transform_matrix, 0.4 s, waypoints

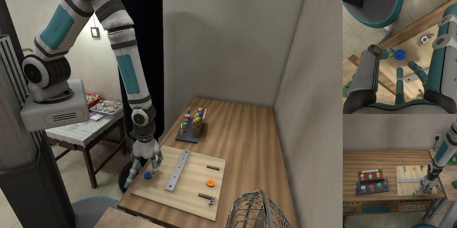R 335 -238 52, 0 0 -100, 77 -64 0, 44, tips 0 -30 146, 111 -36 131, 17 24 147, -18 24 147, -110 -36 132. Camera 169 -811 612, 38 80 -46, 90 -43 1
matrix: 0.639 0.769 0.000 0.335 0.769 -0.639 0.002 -0.238 0.002 -0.001 -1.000 0.052; gripper: 0.044; thumb: 0.000 -0.030 0.146; index: 0.111 -0.036 0.131; middle: 0.017 0.024 0.147; ring: -0.018 0.024 0.147; little: -0.110 -0.036 0.132

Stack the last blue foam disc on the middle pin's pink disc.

matrix: 0.639 0.769 0.000 0.335 0.769 -0.639 0.001 -0.238 0.001 0.000 -1.000 0.025; gripper: 0.031; thumb: 0.000 -0.024 0.146; index: 0.113 -0.037 0.129; middle: 0.013 0.018 0.147; ring: -0.013 0.018 0.147; little: -0.113 -0.036 0.129
